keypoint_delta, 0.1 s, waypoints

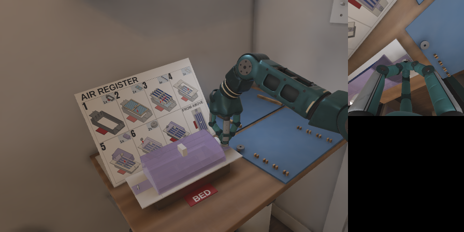R 103 440 610, -4 100 -3, 81 2 -59, 0, tips 0 -6 151, 5 3 151, -5 3 152. Base. Camera 525, -6 49 87, 99 12 0

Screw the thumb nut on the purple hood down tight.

R498502498467499525533501475t500527481i467481469m534480468 B500500500
